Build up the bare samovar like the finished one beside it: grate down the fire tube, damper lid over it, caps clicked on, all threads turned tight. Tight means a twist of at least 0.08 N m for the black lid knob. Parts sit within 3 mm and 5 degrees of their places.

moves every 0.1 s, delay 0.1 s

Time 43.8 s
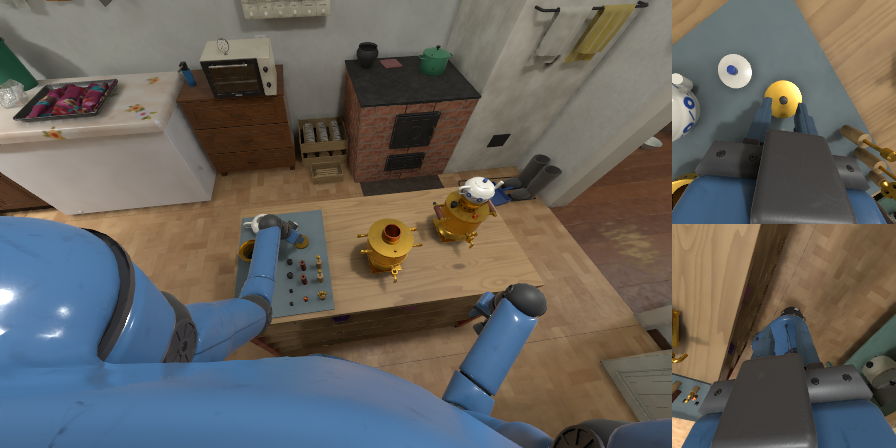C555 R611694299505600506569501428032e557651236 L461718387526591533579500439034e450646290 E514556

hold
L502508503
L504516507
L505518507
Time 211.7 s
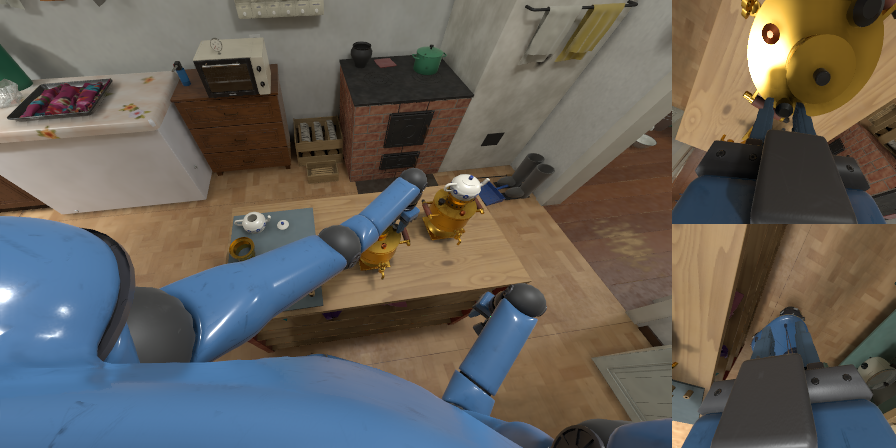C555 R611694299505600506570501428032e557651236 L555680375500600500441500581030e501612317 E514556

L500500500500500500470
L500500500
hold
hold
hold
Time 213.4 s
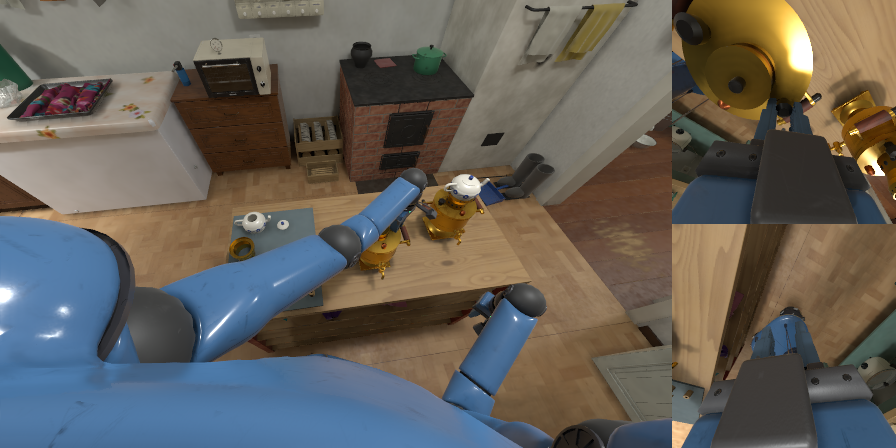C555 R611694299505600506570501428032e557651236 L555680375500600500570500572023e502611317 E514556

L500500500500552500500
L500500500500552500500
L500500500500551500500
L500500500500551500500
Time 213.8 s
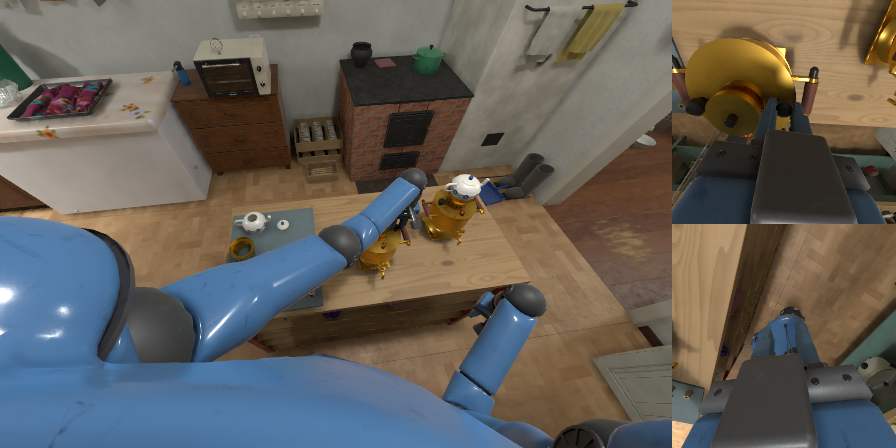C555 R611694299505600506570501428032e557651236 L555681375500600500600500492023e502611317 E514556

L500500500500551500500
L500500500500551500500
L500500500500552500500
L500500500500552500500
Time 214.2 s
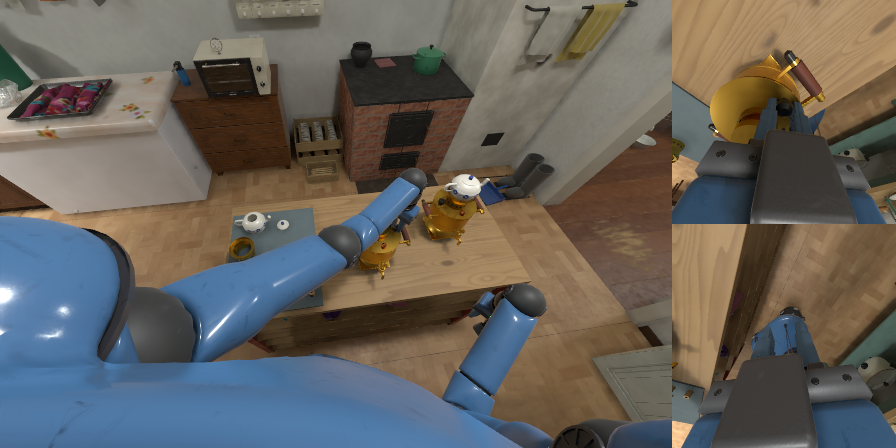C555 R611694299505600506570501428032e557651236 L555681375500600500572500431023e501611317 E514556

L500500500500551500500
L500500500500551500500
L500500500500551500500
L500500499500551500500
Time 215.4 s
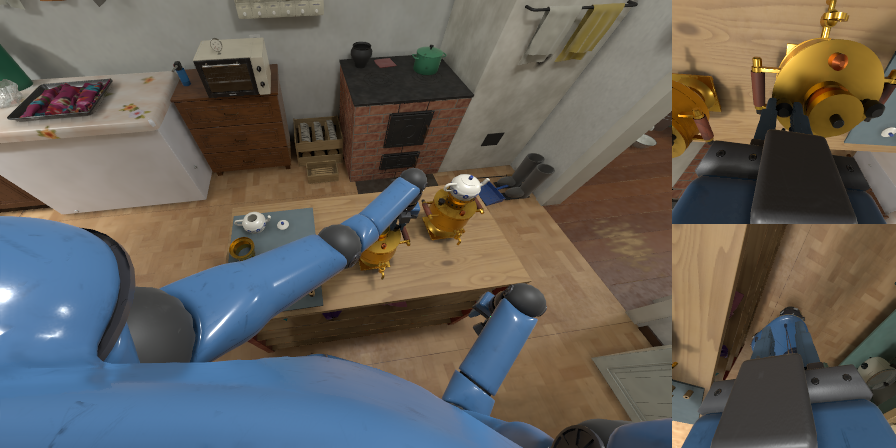C555 R611694299505600506570501428032e557651236 L555681375500600500400500507023e502611317 E514556

L499500500500530500500
hold
L500500500
L500500500500500500500
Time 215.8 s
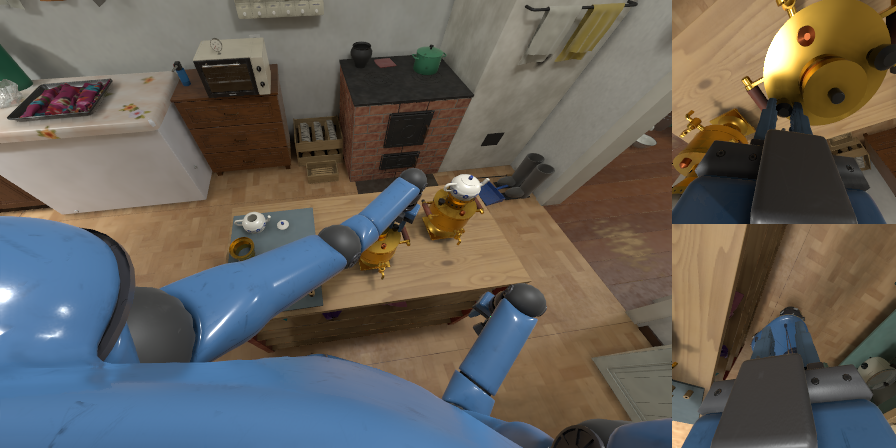C555 R611694299505600506570501428032e557651236 L555681375500600500414500551023e501611317 E514556

L500500500500500500510
L500500500500500500506
hold
hold
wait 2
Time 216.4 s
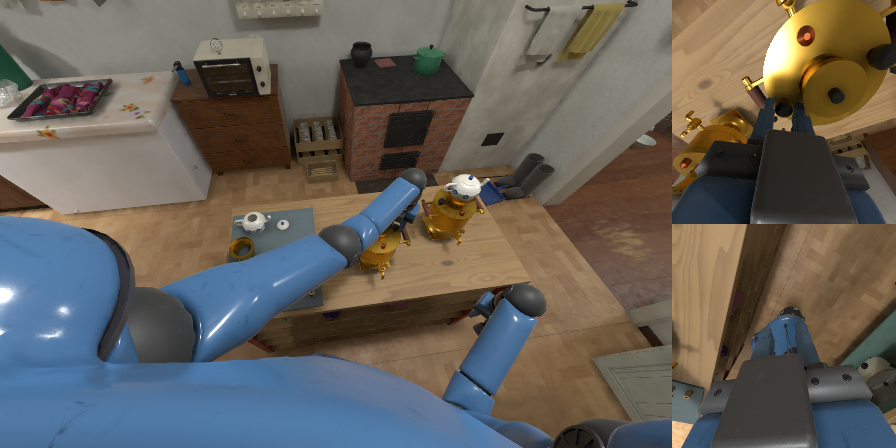C555 R611694299505600506570501428032e557651236 L555681375500600500414500551029e502611317 E514556

L500500500500497500500
L500499500500478500500
L500499500501459500500
L500500500501451500500
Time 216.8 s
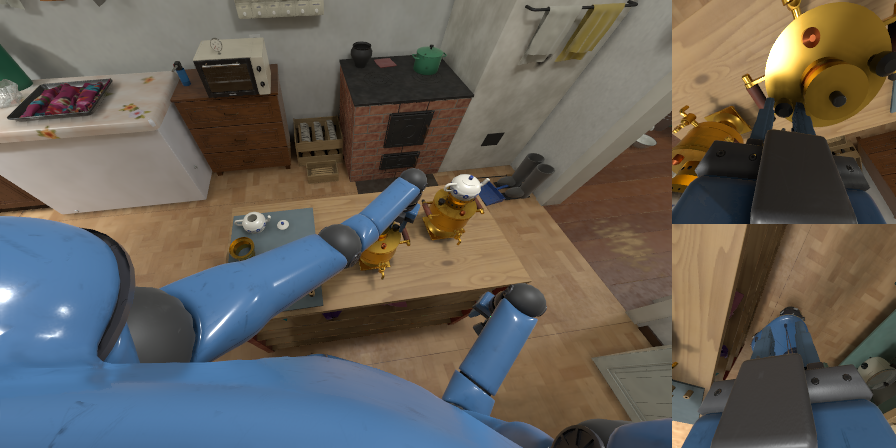C555 R611694299505600506570501428032e557651236 L555681375500600500408500538029e502611317 E514556

L499500499500449500500
L500499500500449500500
L500500500500449500500
L500500500500448500500
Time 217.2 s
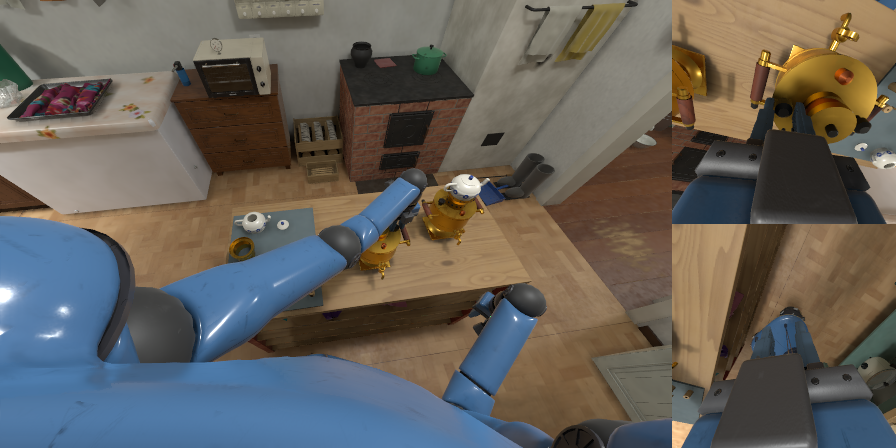C555 R611694299505600506570501428032e557651236 L555681375500600500407500464029e502611317 E514556

L500500499500448500500
L500499500500449500500
L499500500500449500500
L499500500500449500500
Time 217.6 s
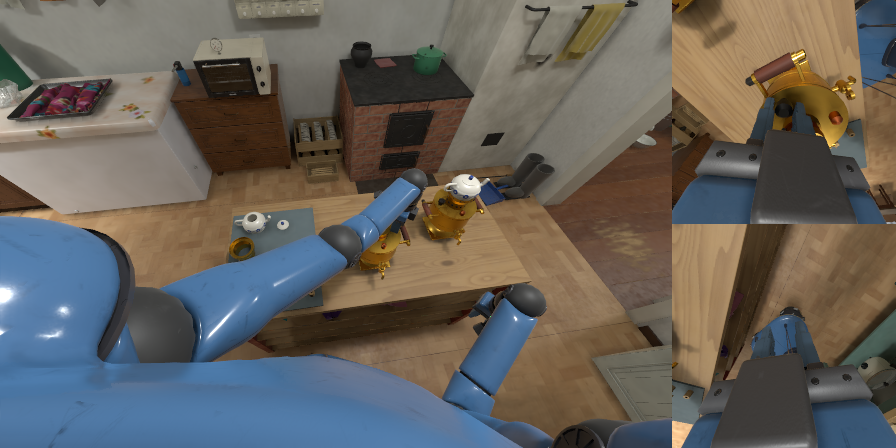C555 R611694299505600506570501428032e557651236 L555681375500600500460500408029e502611317 E514556

L500500499500449500500
L500499500500448500500
L500499500500449500500
L500499500501449500500
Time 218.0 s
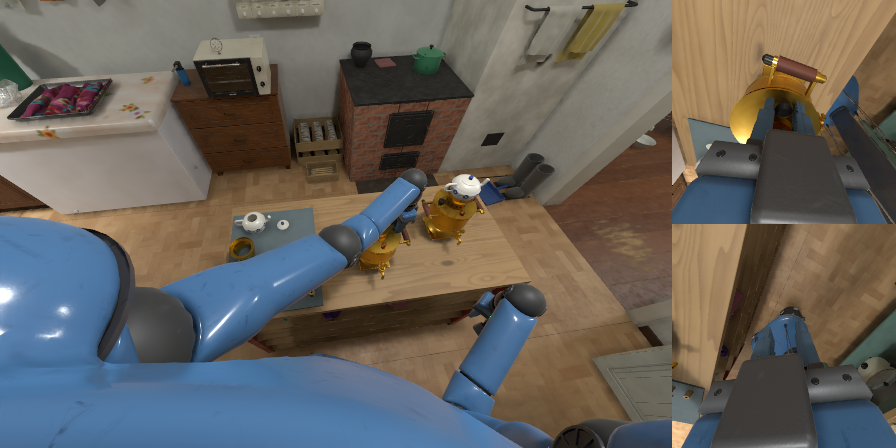C555 R611694299505600506570501428032e557651236 L555681375500600500536500407029e502611317 E514556

L500500500501449500500
L500500499500449499500
L500500500500448499500
L499500500500448500500
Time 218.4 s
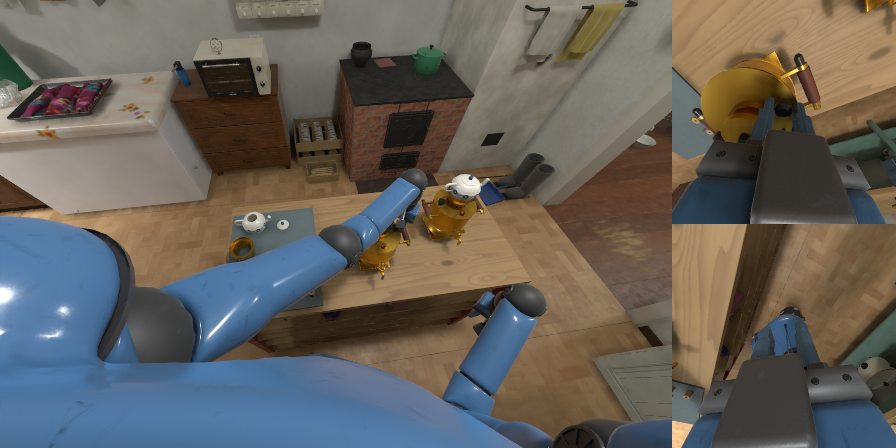C555 R611694299505600506570501428032e557651236 L555681375500600501587501451029e501612317 E514556

L500499500500449500500
L500499500500449500500
L500500500500449500500
L500500500500448500500
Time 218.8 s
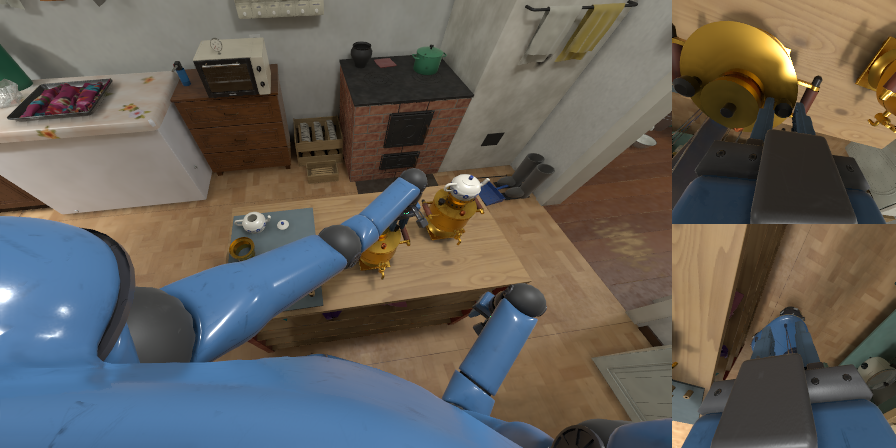C555 R611694299505600506570501428032e557651236 L555681375500600500593500536029e502611317 E514556

L500500499500449500500
L500499499500449499500
L500499500501449500500
L499500500500449500500
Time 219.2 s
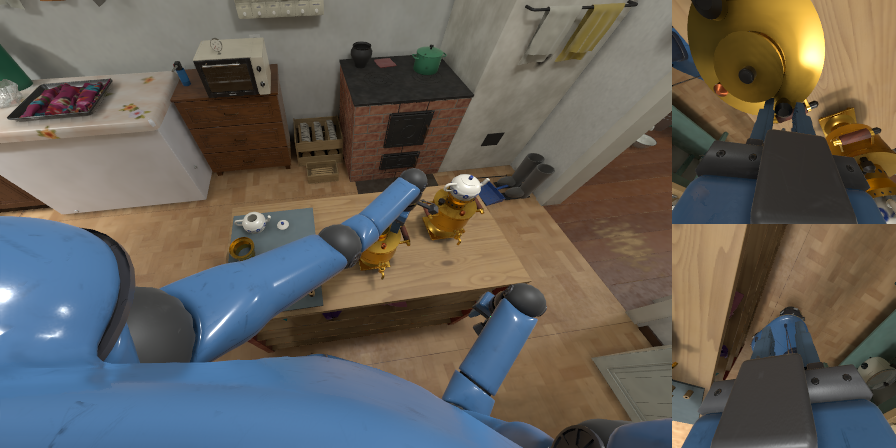C555 R611694299505600506570501428032e557651236 L555681375500600500541500591029e501611317 E514556

L500500500500449500500
L500500500500448500500
L500499500500452500500
L500500500500470500500
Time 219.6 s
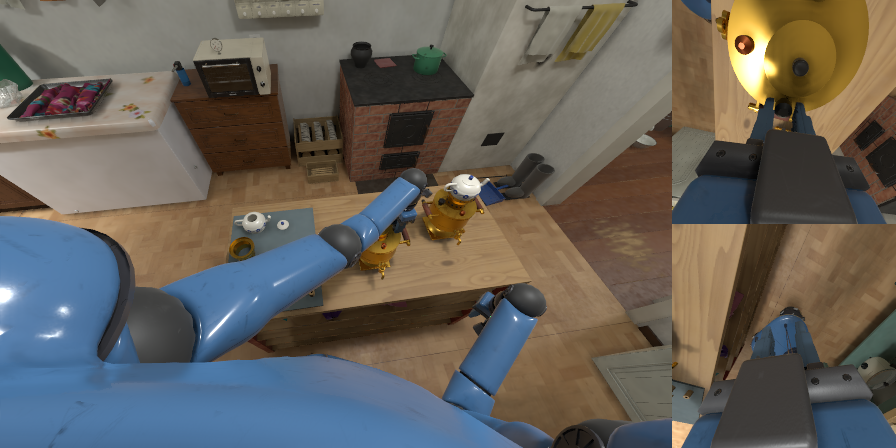C555 R611694299505600506570501428032e557651236 L555681376500600500464500593029e502611317 E514556

hold
hold
L500499499500500500471
hold
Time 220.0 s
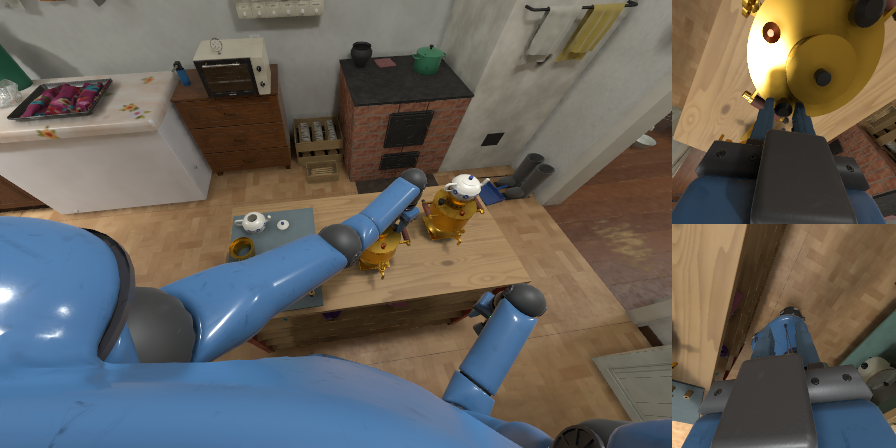C555 R611694299505600506570501428032e557651236 L555681376500600500441500581029e502611317 E514556

hold
hold
hold
hold
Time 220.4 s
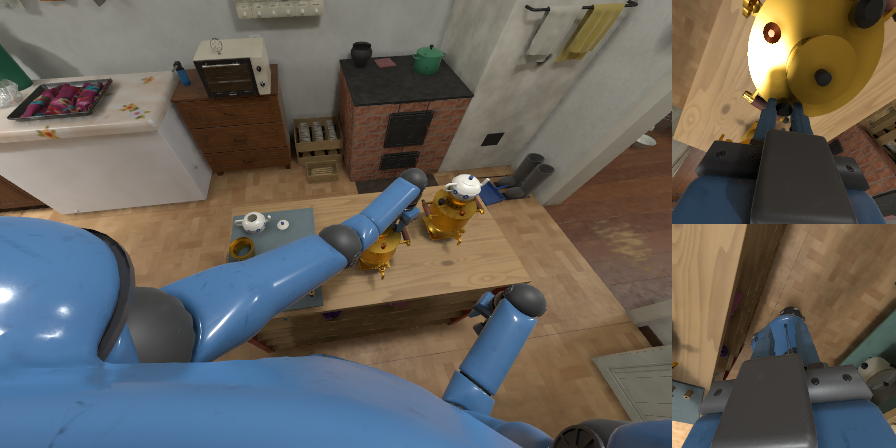C555 R611694299505600506570501428032e557651236 L555681375500600500441500581024e502611317 E514556

L499500500500504500500
L499500500500522500500
L500500500500541500500
L500500500500550500500
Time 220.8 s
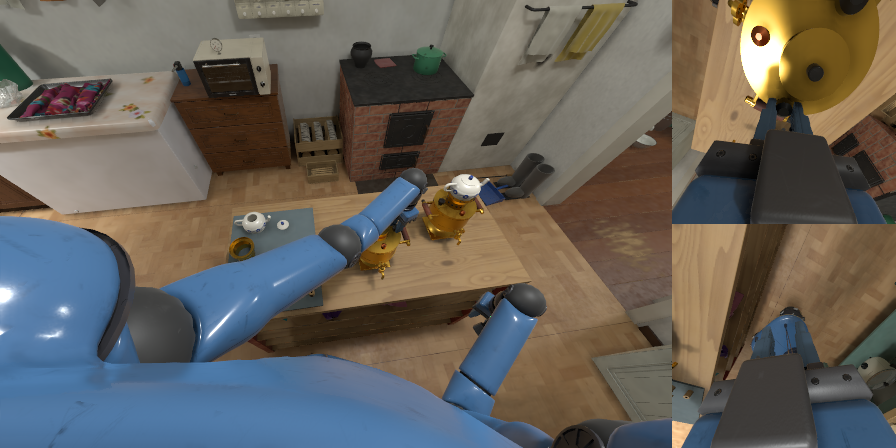C555 R611694299505600506570501428032e557651236 L555681375500600500461500592023e501611317 E514556

L500500500500551500500
L500500500500551500500
L500500500500551500500
L500500500500552500500
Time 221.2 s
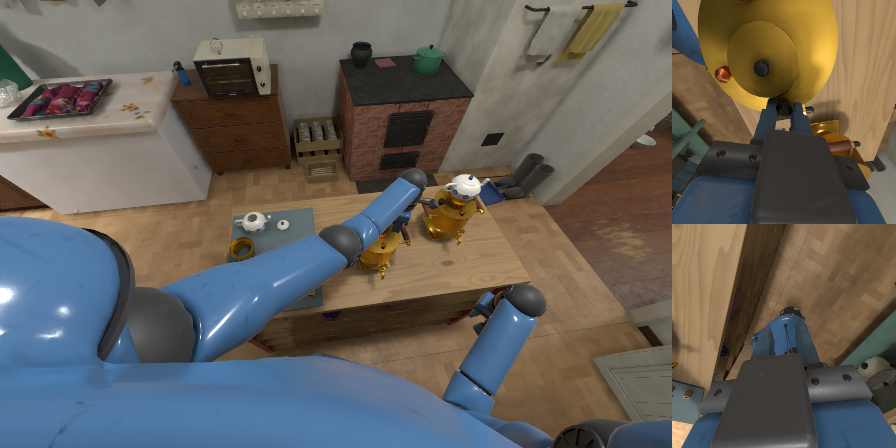C555 R611694299505600506570501428032e557651236 L555681375500600500537500593023e502611317 E514556

L500500500500551500500
L500500500500551500500
L500500501500551500500
L500500501500552500500
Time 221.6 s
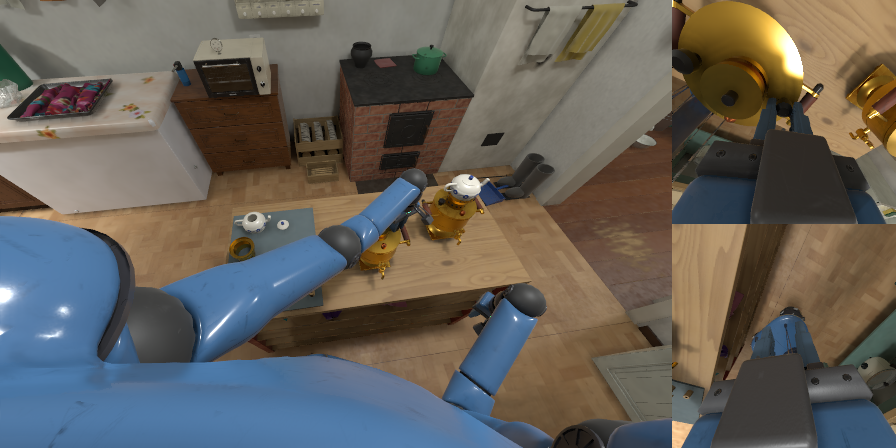C555 R611694299505600506570501428032e557651236 L555681375500600500592500540023e502612317 E514556

L500500500500551500500
L500500500500551500500
L500500500500552500500
L500500500500551500500
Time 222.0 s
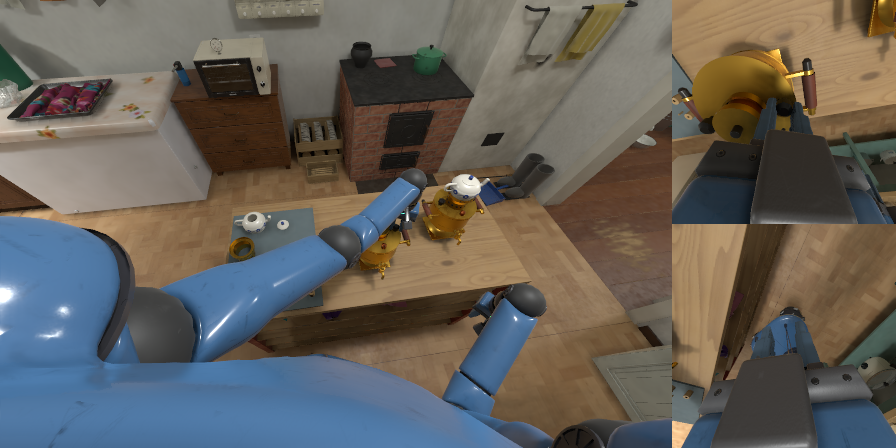C555 R611694299505600506570501428032e557651236 L555681375500600500596500473023e501612317 E514556

L500501500500551500500
L500501500500552500500
L500501500500551500500
L500501500500551501500
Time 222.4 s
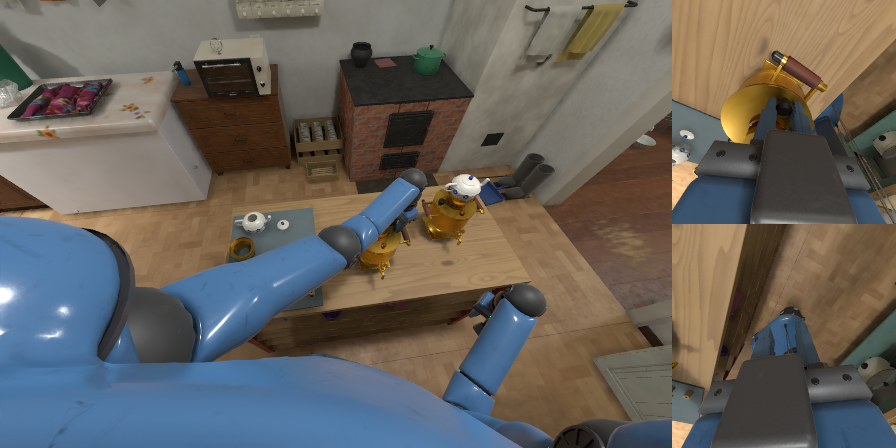C555 R611694299505600506570501428032e557651236 L555681376500600500540500408023e501612317 E514556

L500501500500552501500
L500501500500552500500
L500501500500551500500
L500501500500551500500
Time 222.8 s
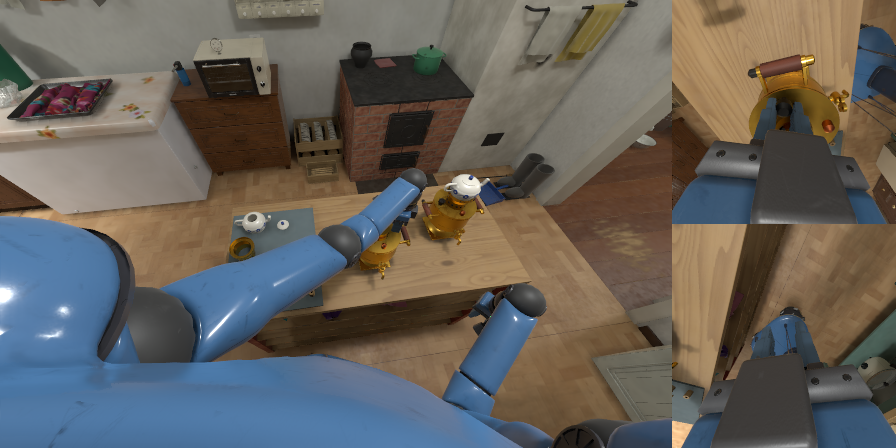C555 R611694299505600506570501428032e557651236 L555681376500600500464500407023e502611317 E514556

L500501500500551500500
L500501500500551500500
L500501499500552500500
L500501499500552500500
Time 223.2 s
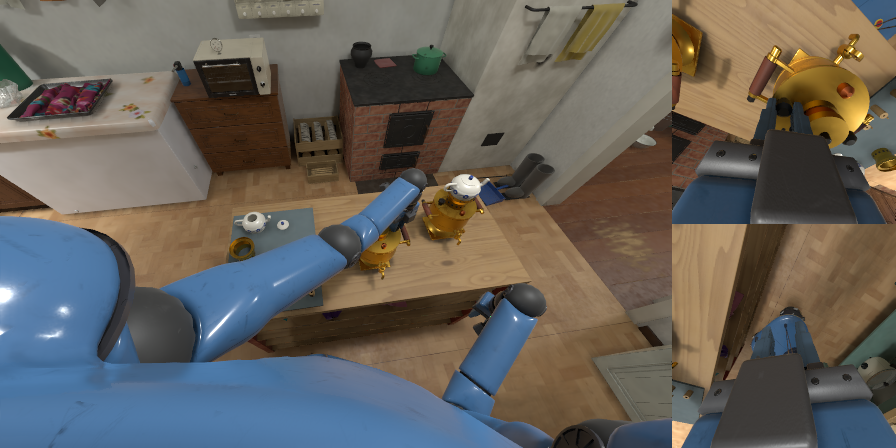C555 R611694299505600506570501428032e557651236 L555681376500600500409500459023e502611317 E514556

L500501499500552500500
L500501500500551500500
L500501500500547500500
L500501500500529500500
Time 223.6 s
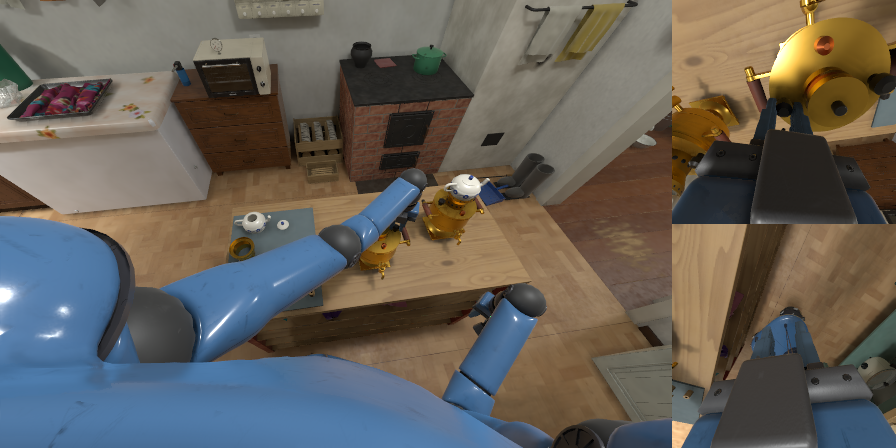C555 R611694299505600506570501428032e557651236 L555681376500600500406500535023e502611317 E514556

L500501500500511500500
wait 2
L500501500500499500510
L500501500500499500506
hold
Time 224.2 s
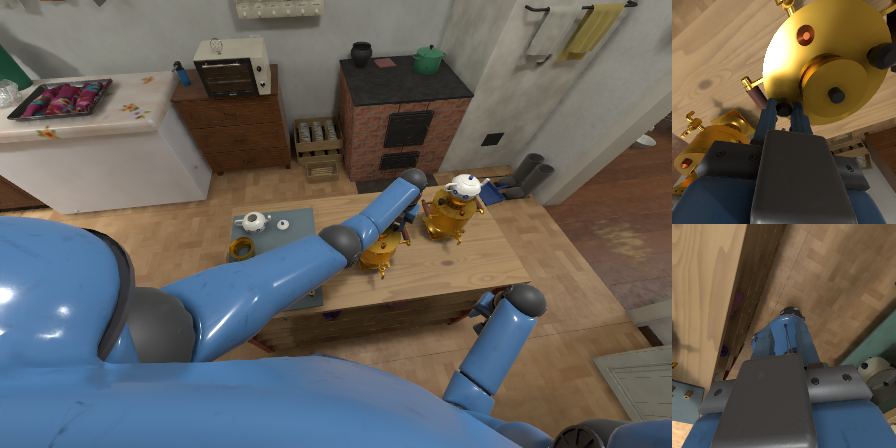C555 R611694299505600506570501428032e557651236 L555681376500600500414500552023e502611317 E514556

hold
L500500500500496500500
L500499500500479500500
L500499499500460500500
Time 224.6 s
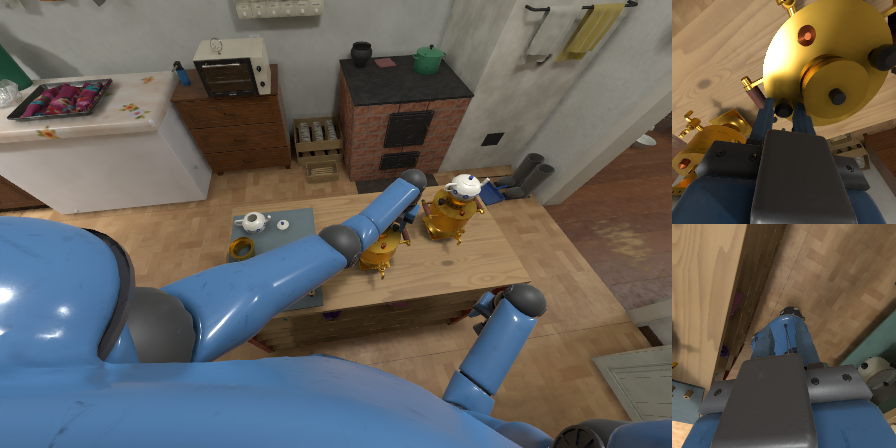C555 R611694299505600506570501428032e557651236 L555681375500600500413500549029e502611317 E514556

L500499499500451500500
L500500500500450500500
L499500500500450500500
L499499500500450500500
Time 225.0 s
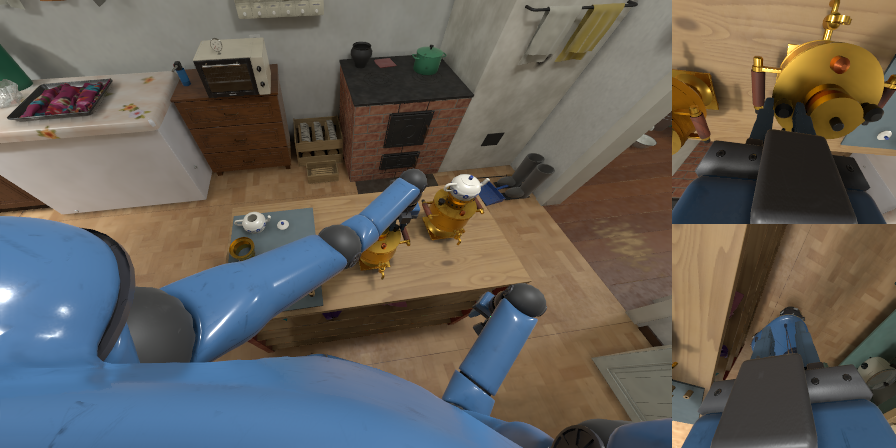C555 R611694299505600506570501428032e557651236 L555681375500600500401500484029e502611317 E514556

L500500500500449500500
L500500500500449500500
L500499500500450500500
L500499500500450500500
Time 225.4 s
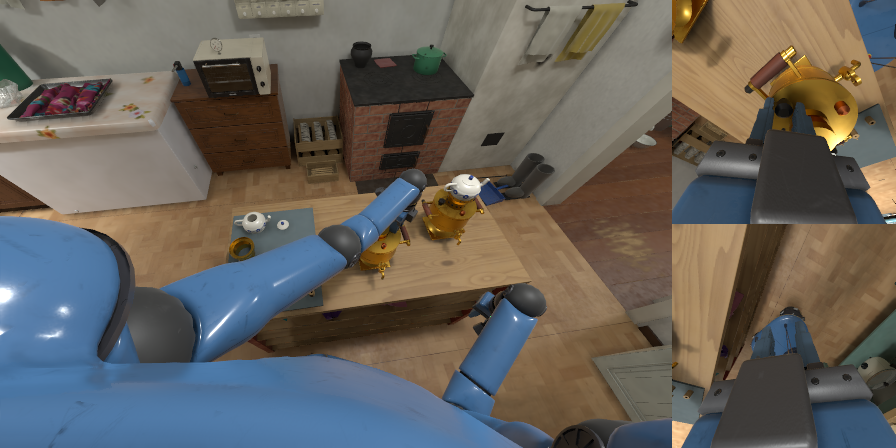C555 R611694299505600506570501428032e557651236 L555681375500600500440500420029e501611317 E514556

L500500500500450500500
L500500499500450500500
L500500499500450500500
L500500500500450500500
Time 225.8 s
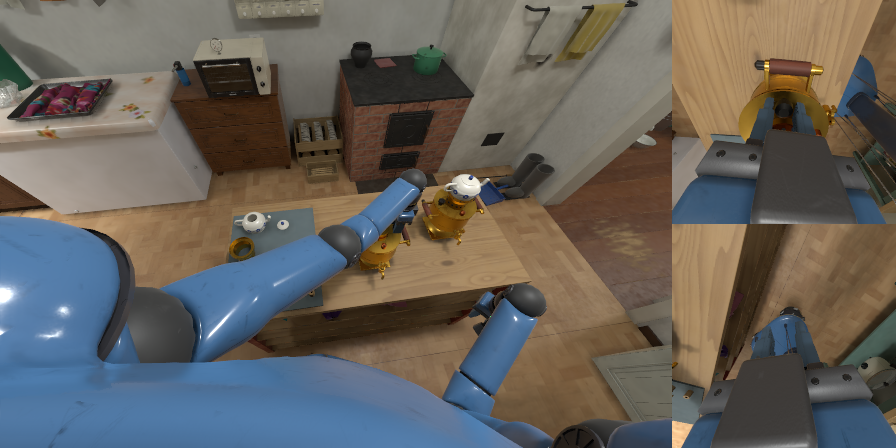C555 R611694299505600506570501428032e557651236 L555681376500600500503500400029e501611317 E514556

L500499500500450500500
L500499500500450500500
L499500500500450500500
L500500500500450500500
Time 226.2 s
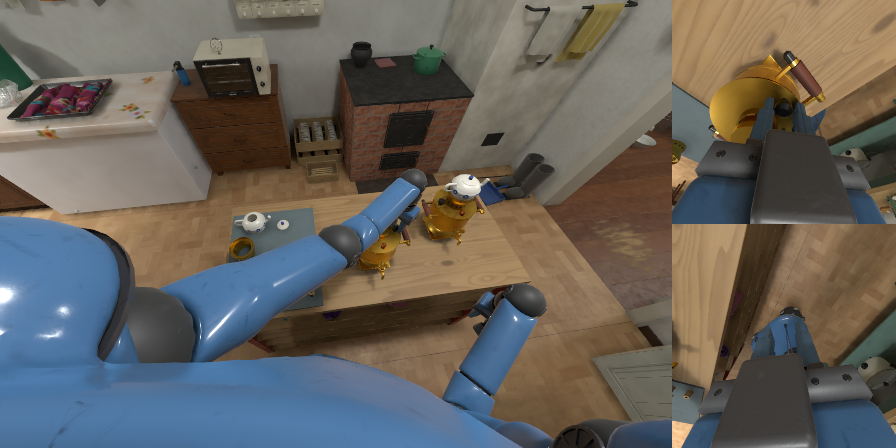C555 R611694299505600506570501428032e557651236 L555681375500600500578500437029e502611317 E514556

L500500500500450500500
L500499500500450500500
L500499500500450500500
L500500500501453500500
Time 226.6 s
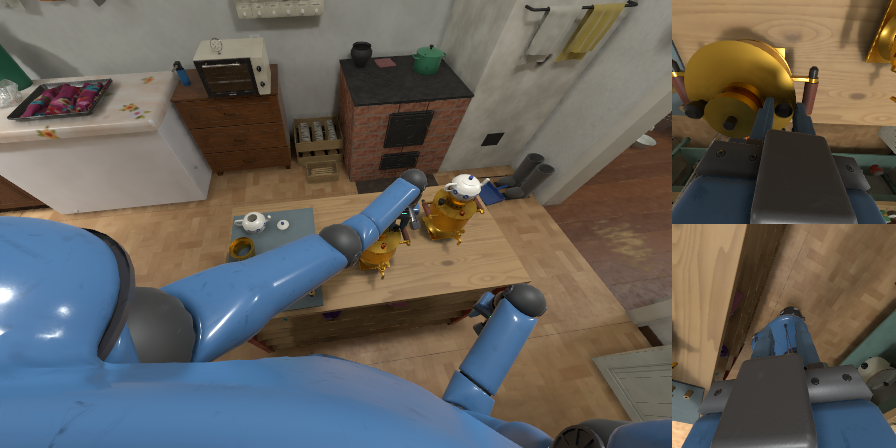C555 R611694299505600506570501428032e557651236 L555681375500600500600500508029e502611317 E514556

L500500500501471500500
L500500499500490499500
hold
L499500500500500500471
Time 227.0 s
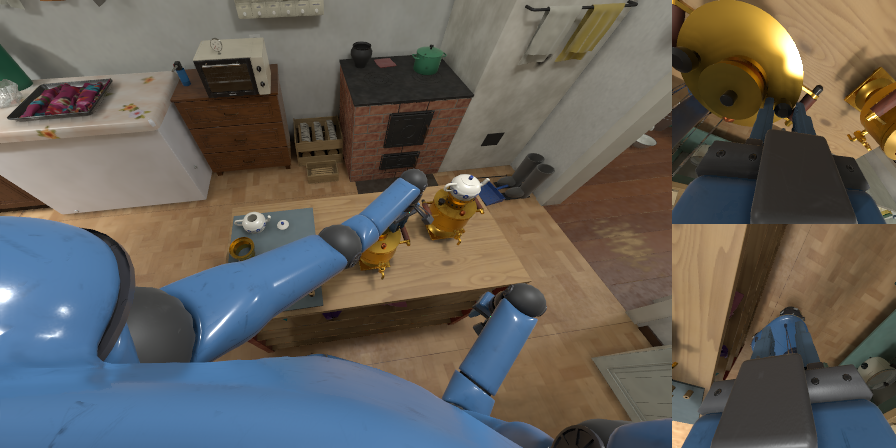C555 R611694299505600506570501428032e557651236 L555681375500600500586500551029e502611317 E514556

hold
hold
hold
hold
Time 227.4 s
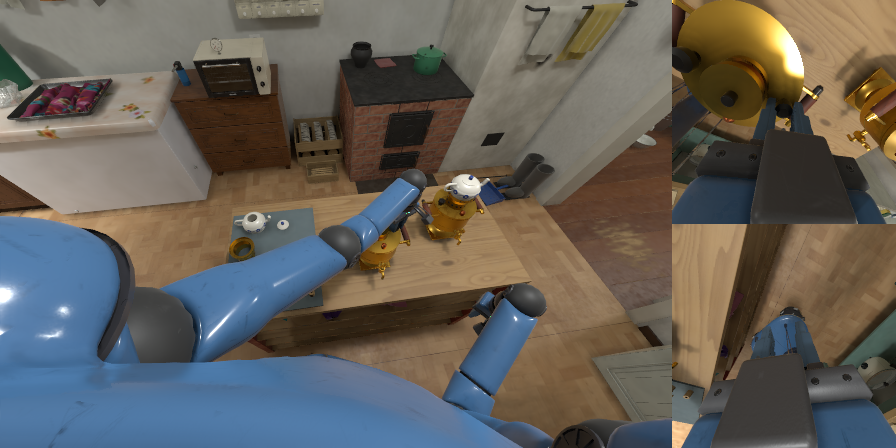C555 R611694299505600506570501428032e557651236 L555681376500600500586500551024e501612317 E514556

hold
L500500499500504500500
L500500499500522500500
L500500499500542500500
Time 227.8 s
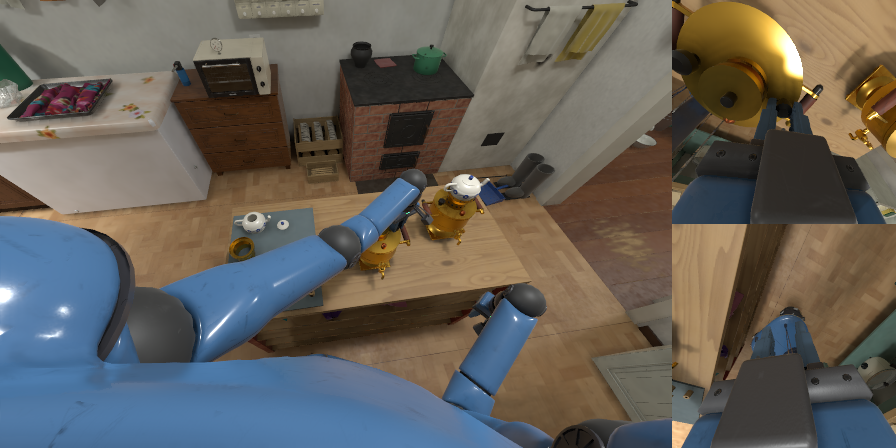C555 R611694299505600506570501428032e557651236 L555681375500600500589500545023e501612317 E514556

L500500500500550500500
L500500500500551501500
L499500500500552501500
L499500500500552500500
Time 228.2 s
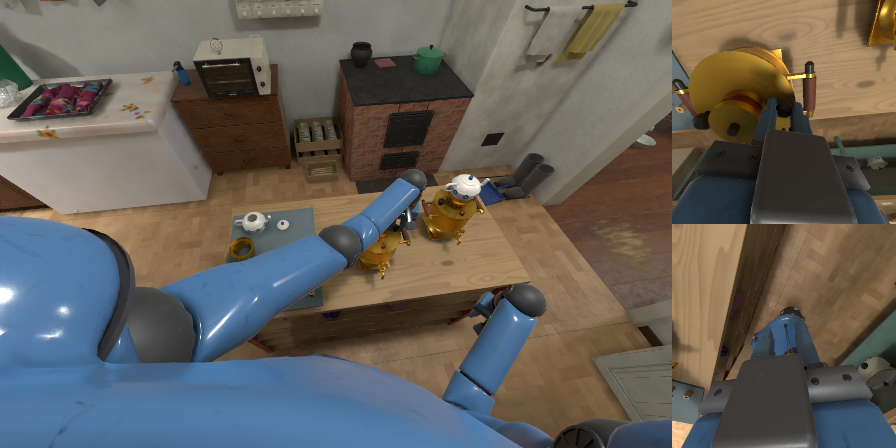C555 R611694299505600506570501428032e557651236 L555681376500600500596500472023e502611317 E514556

L500500500500552500500
L500500500500552501500
L500500500500552500500
L500500500500551500500
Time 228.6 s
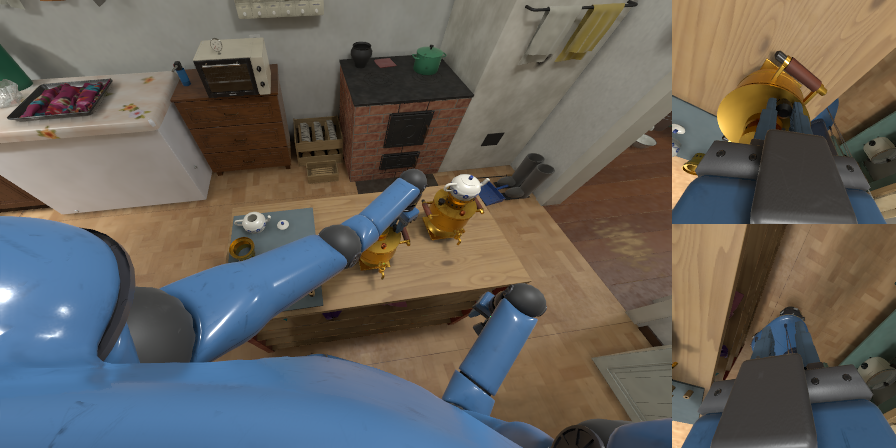C555 R611694299505600506570501428032e557651236 L555681375500600500547500412023e502611317 E514556

L499500500500551501500
L500500500500548500500
L500500500500530500500
L499500501500512500500
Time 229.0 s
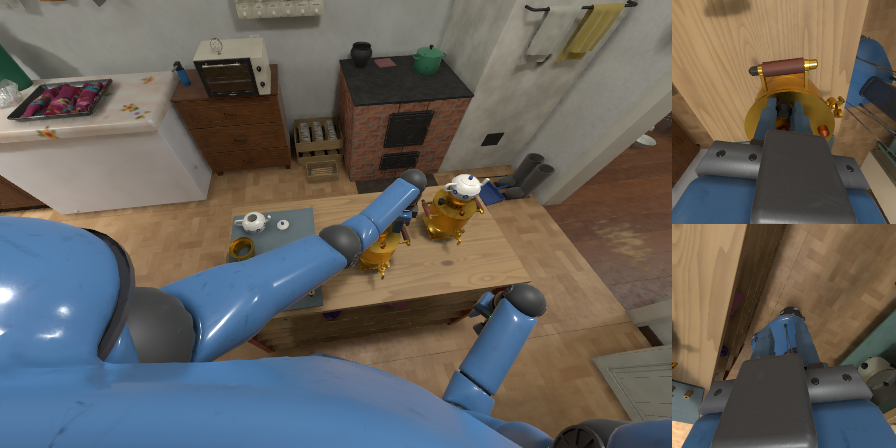C555 R611694299505600506570501428032e557651236 L555681375500600500478500402023e502611317 E514556

hold
hold
L499500502501508500500
L499500502501515500500
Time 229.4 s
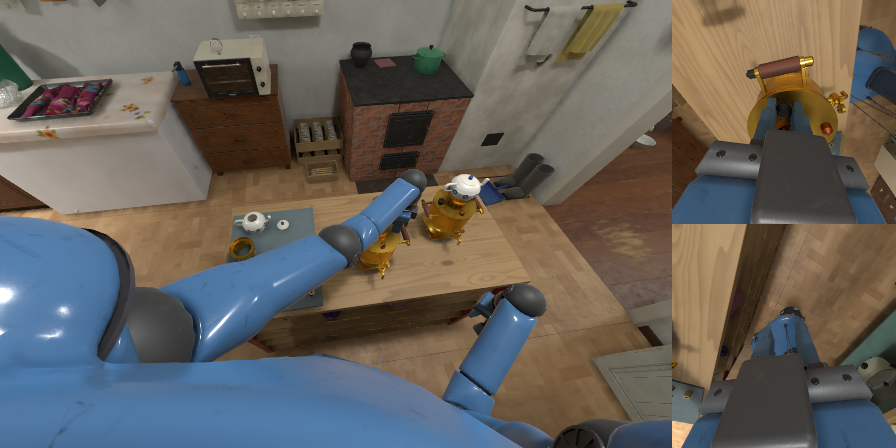C555 R611694299505600506570501428032e557651236 L555681375500600500472500404023e502611317 E514556

L500500502500511500500
hold
hold
L500500501500505500500
